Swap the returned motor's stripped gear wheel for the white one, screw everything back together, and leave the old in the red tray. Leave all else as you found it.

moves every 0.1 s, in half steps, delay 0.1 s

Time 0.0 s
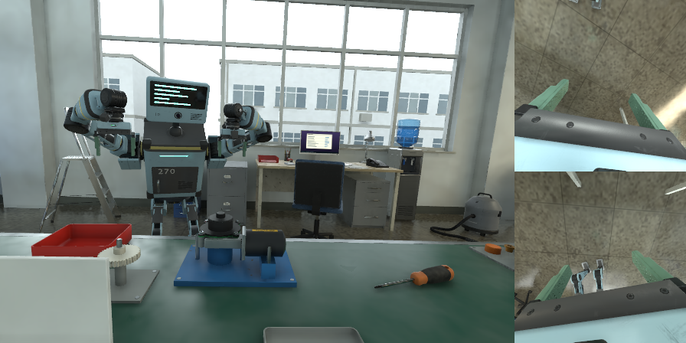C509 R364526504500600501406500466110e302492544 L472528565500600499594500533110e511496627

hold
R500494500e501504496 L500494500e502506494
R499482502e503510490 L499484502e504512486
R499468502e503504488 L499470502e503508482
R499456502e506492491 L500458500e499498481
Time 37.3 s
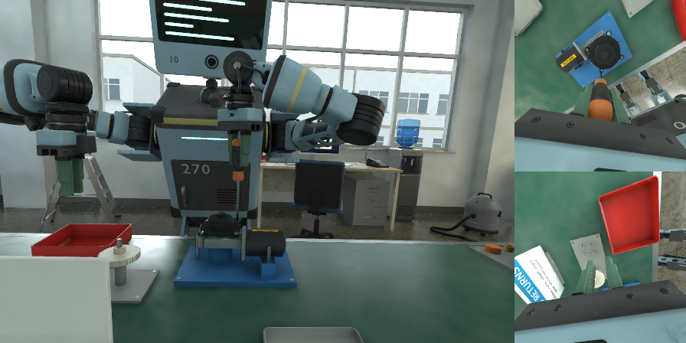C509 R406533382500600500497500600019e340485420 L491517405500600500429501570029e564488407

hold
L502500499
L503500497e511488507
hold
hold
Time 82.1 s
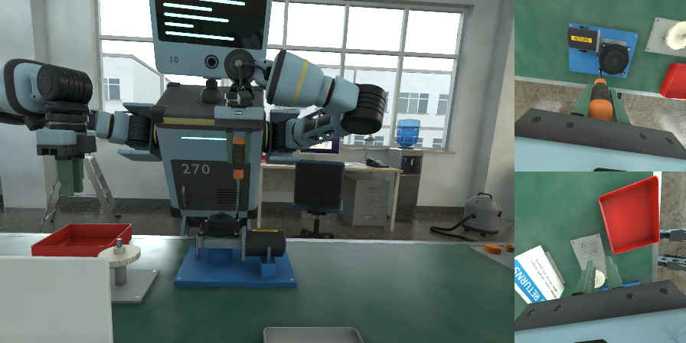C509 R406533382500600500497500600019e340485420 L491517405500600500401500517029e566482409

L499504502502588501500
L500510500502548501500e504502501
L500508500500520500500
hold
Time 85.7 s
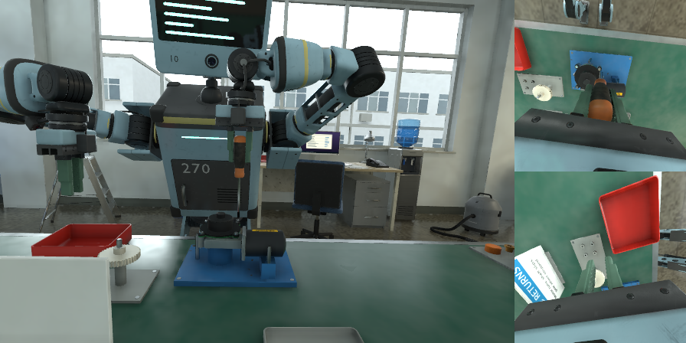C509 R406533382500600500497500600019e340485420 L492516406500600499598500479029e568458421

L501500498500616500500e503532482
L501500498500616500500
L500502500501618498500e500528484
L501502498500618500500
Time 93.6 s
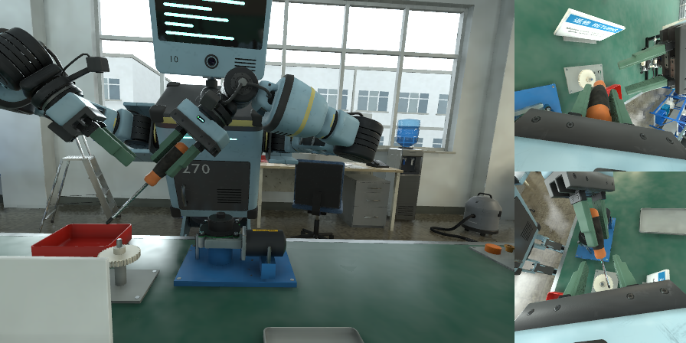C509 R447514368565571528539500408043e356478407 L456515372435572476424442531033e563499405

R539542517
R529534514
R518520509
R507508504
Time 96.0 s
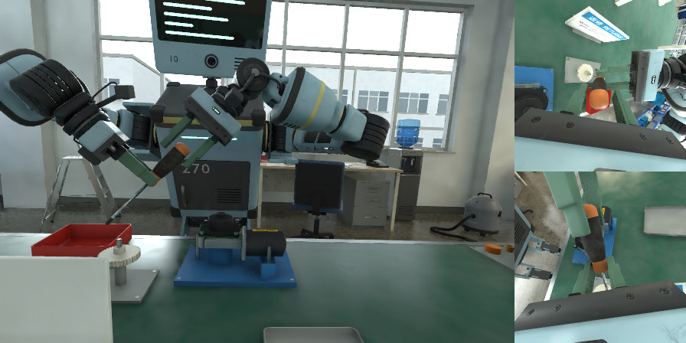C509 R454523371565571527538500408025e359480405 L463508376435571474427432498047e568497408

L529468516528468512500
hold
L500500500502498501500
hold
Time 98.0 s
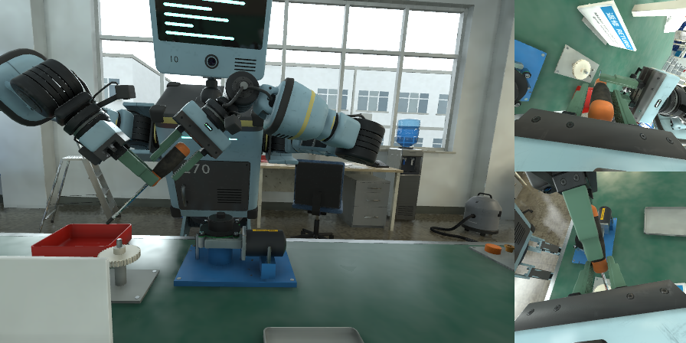C509 R454523371565571527538500408025e359480405 L457516373434570473435429473043e564500406

L500500500500500500463
hold
hold
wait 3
R500498500500500500519
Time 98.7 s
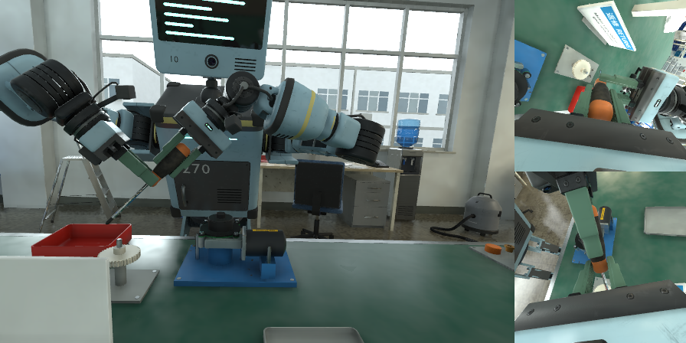C509 R454523371565571527538500408025e359480405 L457516373434570473435429473029e564501406

hold
R500500500
hold
hold
hold
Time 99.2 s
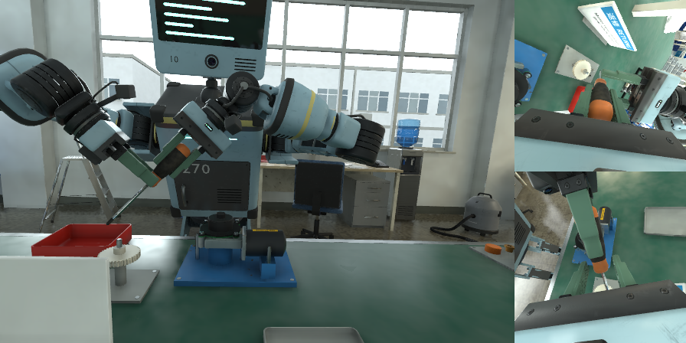C509 R454523371565571527538500408044e359480405 L457516373434571473435429473029e564500406

R475476491
R451452483496494499497
R435456487475474500500
R430478498452450500500 L501498502499502498500
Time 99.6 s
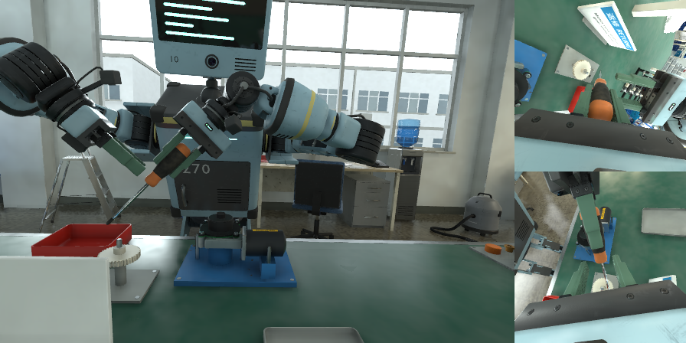C509 R447516369564572527542497409041e357479407 L457516373434570473435429473029e564500406

R434498505440434501497 L509494506492516483500
R443514514437424502494e474500520 L515490512483532469500
R450524518439418504500 L522484518478546457500
R454528519441416505496 L527482524476558450500e476438496
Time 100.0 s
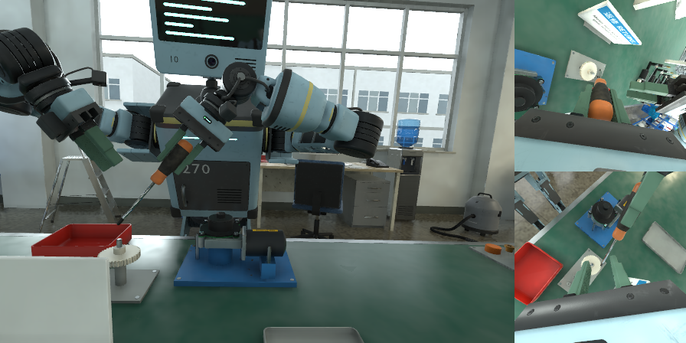C509 R434517370551583522580464451035e351479411 L459515375442578476421439491029e563497405

R456530519447414506500 L529480524480566449500e469442492
R456528519450410509497 L529478522484568450500e466450495
R454530517454408510500 L529480522490570452500
R456526517460406512497 L529478524493572455500
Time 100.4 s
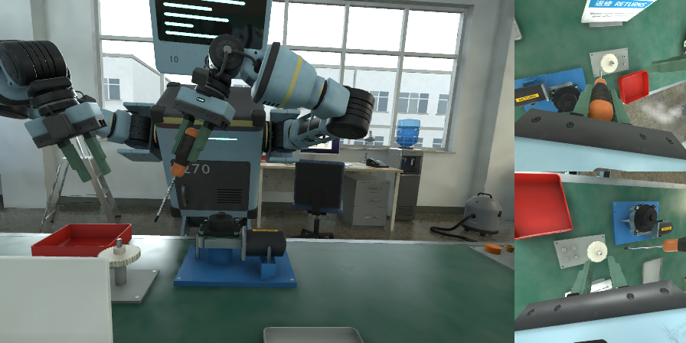C509 R424523375533593514590464526028e346481414 L466511380467593486412474540029e556485404

R456528519465406515500e484502514 L529480524499574456500
R456528519469404517497 L529484522504574460500
R454526519475402518500 L524498519506560469500e471478499
R456528519478404521500 L515512512506540479500e486476505
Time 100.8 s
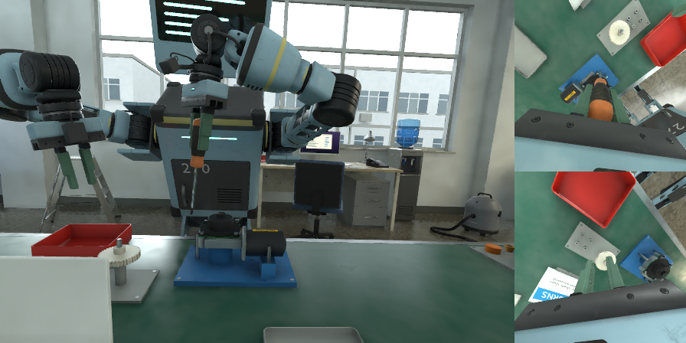C509 R414529379515599507550487586022e342483417 L472507385493600497442498581029e548478403

R463520515485420519500 L509510506504520491500e498482506
R472514511490438514500 Le499492502
R486508507496464509500 L501500498500500500500
R495504503499488504497
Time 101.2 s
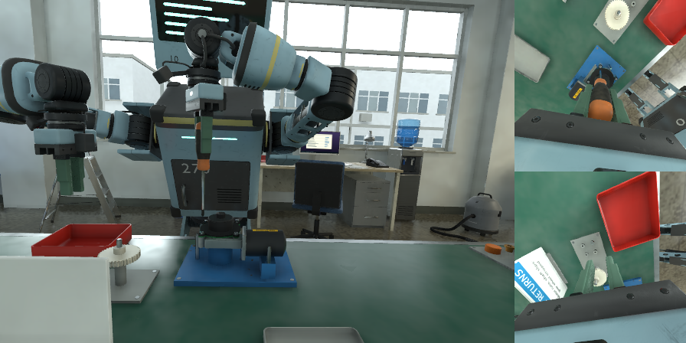C509 R406533382501600500498500600022e340485420 L474509386500600500453500588029e546474404

hold
hold
hold
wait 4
L498526499
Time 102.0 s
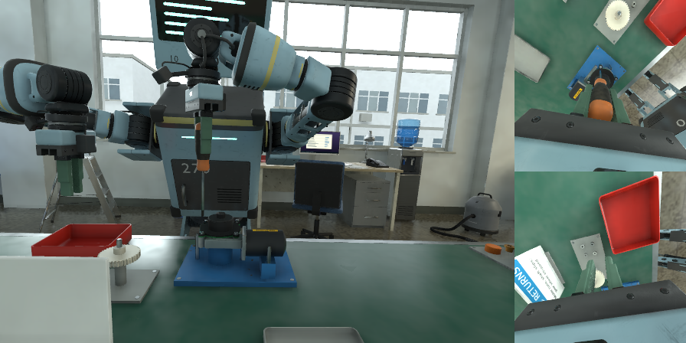C509 R406533382500600500496500600019e340485420 L474509386500600500453500588029e546474404

L499548498
L499536498
hold
L499498502
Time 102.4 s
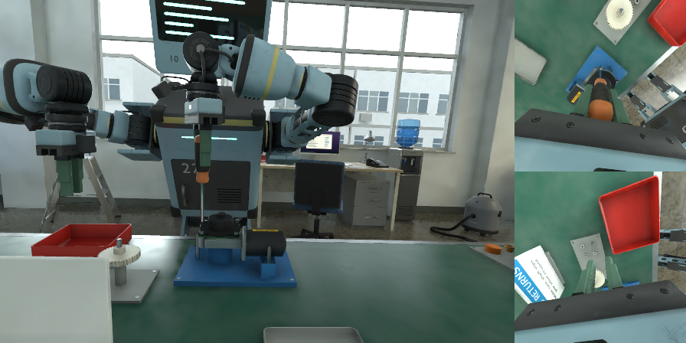C509 R406533382500600500497500600019e340485420 L473516386500600500453500588029e546478403

hold
hold
L500500500
L500502500
L500506500
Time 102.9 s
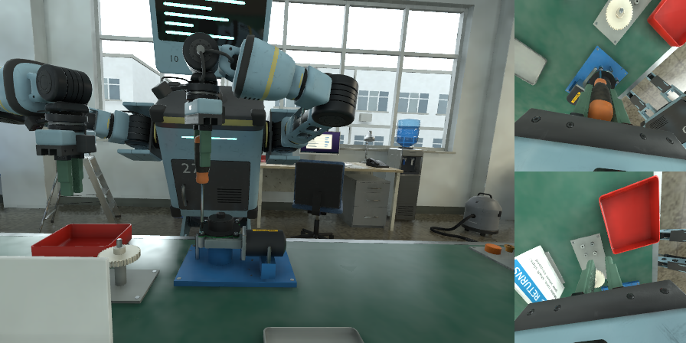C509 R406533382500600500497500600019e340485420 L473516386500600500453500588029e547478403

L500510500
L500512500
L500512500
L500510500
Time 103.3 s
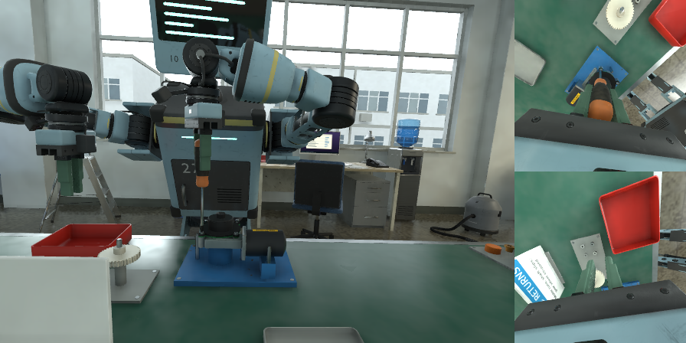C509 R406533382500600500497500600019e340485420 L473518386500600500453500588029e547479402

L500498500
hold
hold
hold
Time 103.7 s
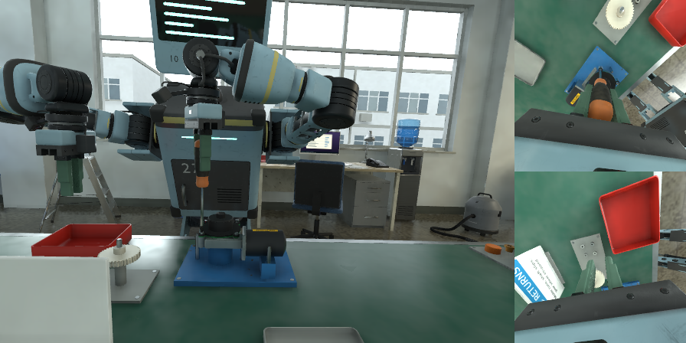C509 R406533382500600500497500600019e340485420 L473518386500600500453500588029e547479402

L500500500
hold
L500500500500496500500
L500500500500468500500
L500502500498436499500
L500502500498424499500
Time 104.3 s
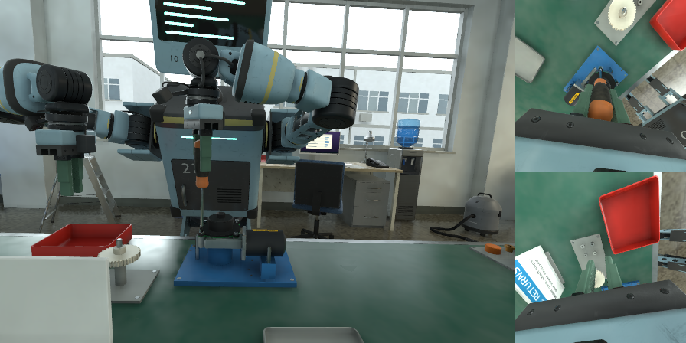C509 R406533382500600500497500600019e340485420 L473518386500600500445500583029e547479402

L501502498498422499500
L501502498498420499500
L501502498498420499500
L501502498498420499500
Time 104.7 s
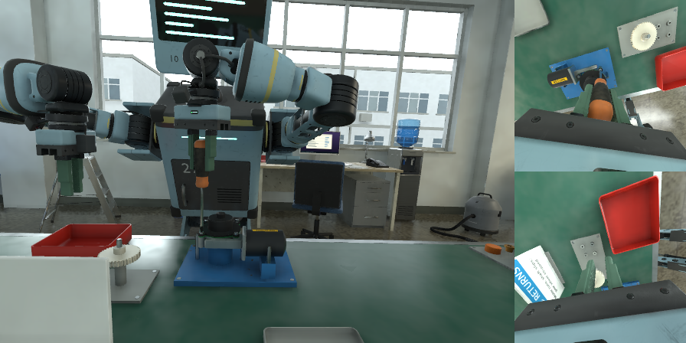C509 R406533382500600500497500600019e340485420 L473518386500600500408500538029e547478403

L501502498498420499500
L501502498498420499500
L501500498499420498500
L501500498499422498500
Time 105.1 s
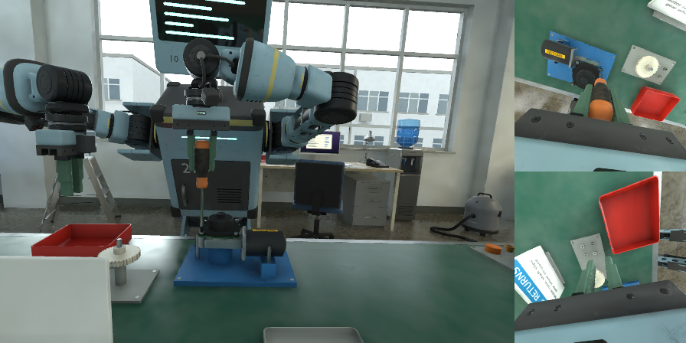C509 R406533382500600500497500600019e340485420 L473519386500600501404500472029e547476403

L501500498497420497500
L502500501496420499500
L502502499496422499500
L501502498499420498500
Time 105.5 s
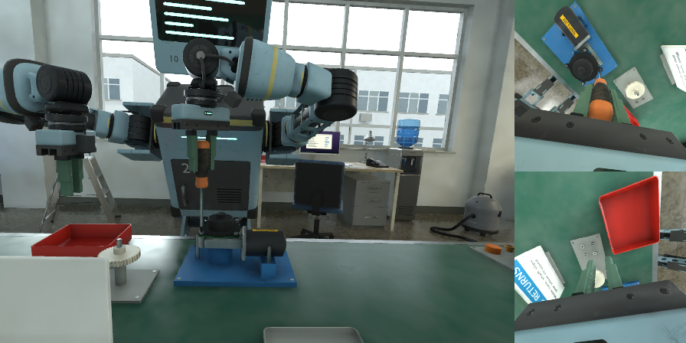C509 R406533382500600500497500600019e340485420 L473519386500600501431500428029e548474404

L501502498499420498500
L501500498499420498500
L502502499499420498500
L502502499499422498500
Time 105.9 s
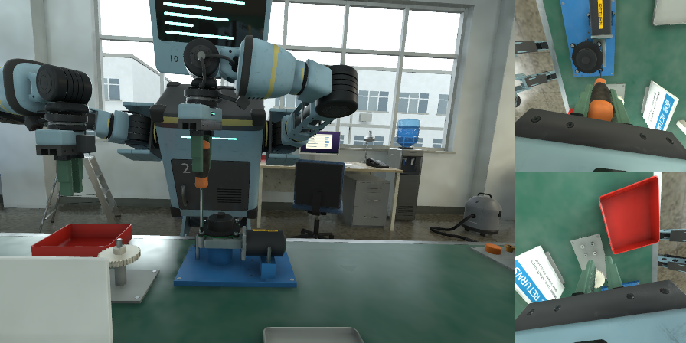C509 R406533382500600500497500600019e340485420 L473519386499600501484501401029e548472405

L502500499497422497500
L501500498497420497500
L501502498499420498500
L502502499499420498500
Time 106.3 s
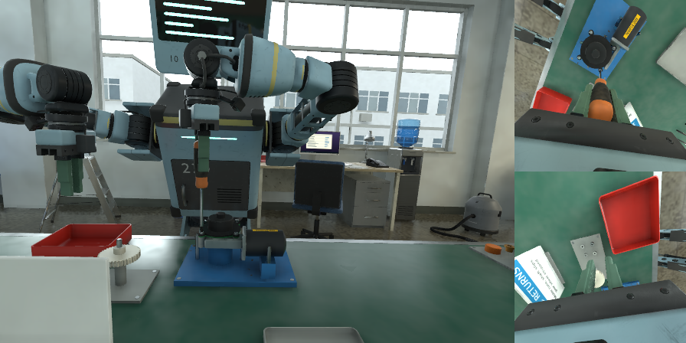C509 R406533382500600500497500600019e340485420 L473519386499600501543501410029e548470406

L502502499499420498500
L502502499499420498500
L501502498499422498500
L501502498499422498500
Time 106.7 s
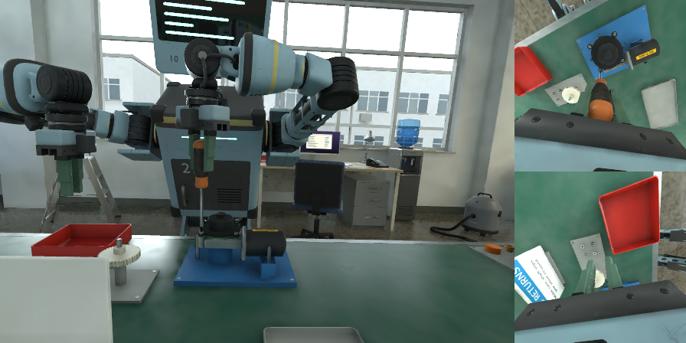C509 R406533382500600500497500600019e340485420 L473519386499600501590501456029e547467407

L501502498499420498500
L502502501497420497500
L502500501497420497500
L502502499498420499500
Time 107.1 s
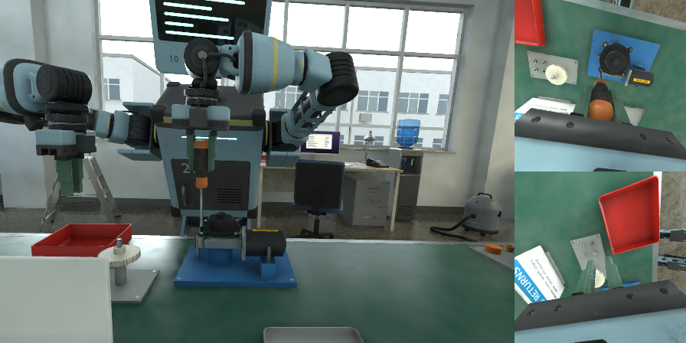C509 R406533382500600500497500600019e340485420 L473519386500600501600500507029e547464408

L501502498498422499500
L501502498499422498500
L501502498499420498500
L501502498498424499500
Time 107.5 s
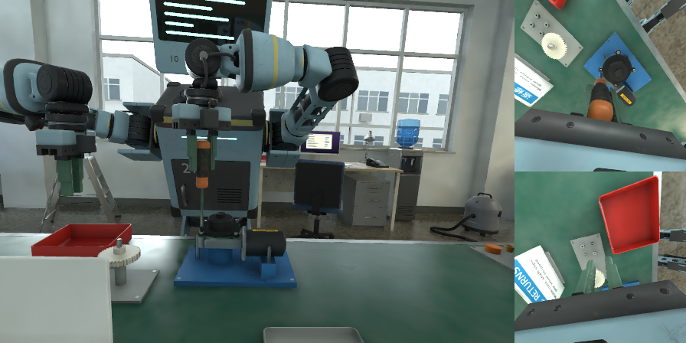C509 R406533382500600500497500600019e340485420 L473519386500600500578500562029e547461409

L501502498498450499500
hold
hold
L500492500498536499500
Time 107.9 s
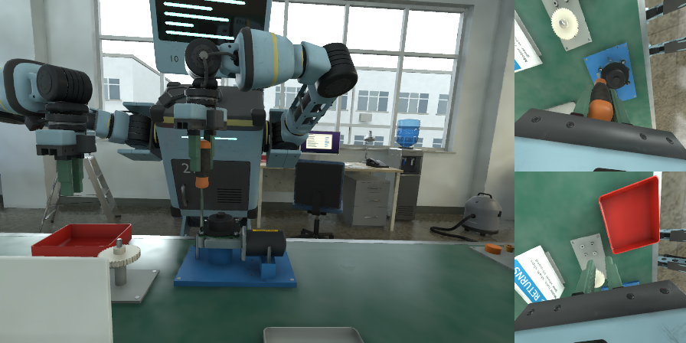C509 R406533382500600500497500600019e340485420 L473519386500600501550500587029e546459410

L501488502498574499500
L501490502500596500500e504518491
L499496502502610501500e503524488
L499500502502616501500
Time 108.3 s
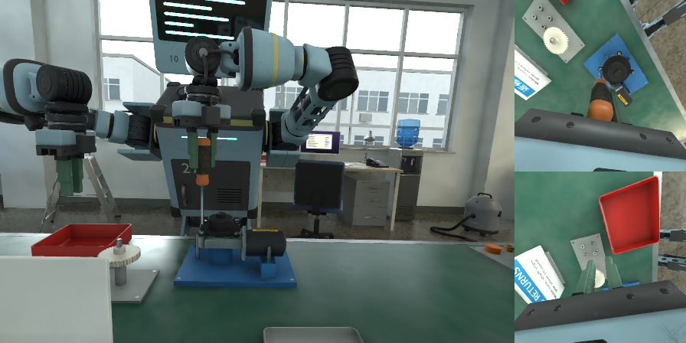C509 R406533382500600500497500600019e340485420 L473517386500600500583500555029e547462409

L502502501501618498500e504530486
L502500501501618498500
L500500500502618501500e501524490
L501502498502616501500
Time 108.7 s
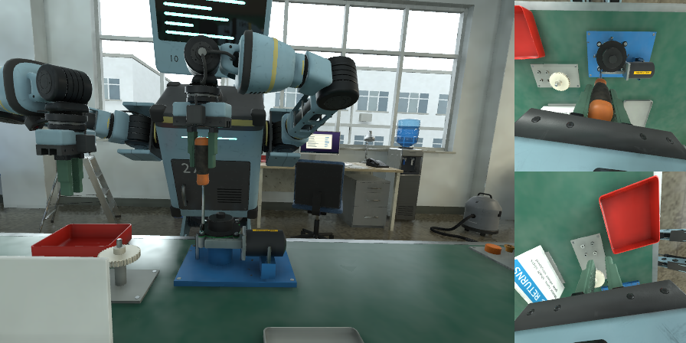C509 R406533382500600500497500600019e340485420 L473517386500600500592500460029e548470406

L501500498500616500500
L500500500500618500500e498522491
L500500500502618501500
L500500500502616501500e498520493
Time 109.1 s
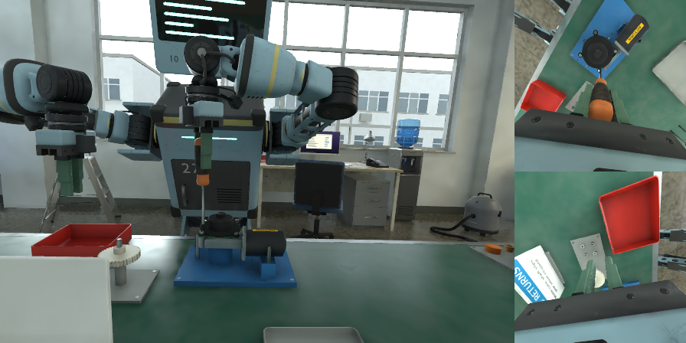C509 R406533382500600500497500600019e340485420 L474517386500600500528500404029e548475404

L500502500502618501500
L498502499500618500500e494520492
L498500499500618500500
L500500500500618500500e495516495
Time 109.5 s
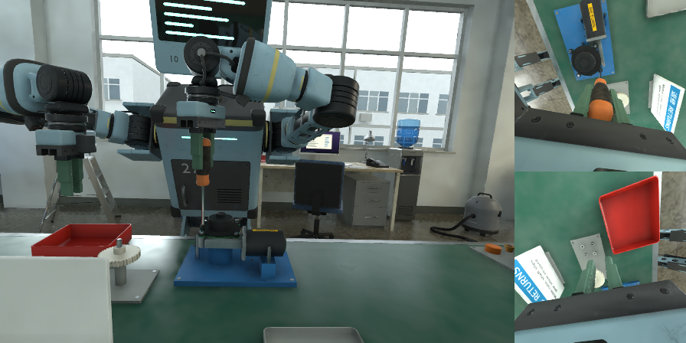C509 R406533382500600500497500600019e340485420 L473517386500600500453500412029e547479402

L500502500502618501500
L498500499502618501500e493518494
L498500499500618500500
L498500499500618500500e497512497
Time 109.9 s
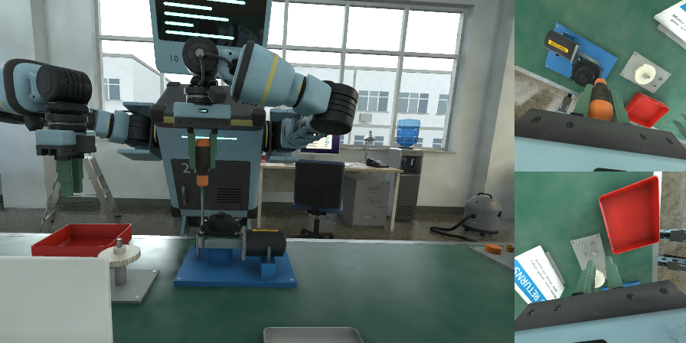C509 R406533382500600500497500600019e340484420 L473517386500600500400500492029e545484401

L499502502502612501500
L499504502502576501500e501508498
L500510500500538500500e504498501
L500508500500514500500e505494503
